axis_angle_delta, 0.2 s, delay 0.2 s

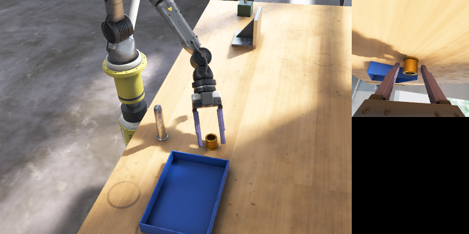R 445 -382 23, 28 -67 -69, 92 38 0, 53. Camera 638 -1101 762, -29 70 -65, 95 30 -9

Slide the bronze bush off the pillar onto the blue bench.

position: -1.1 2.7 4.2; gripper: 5.9
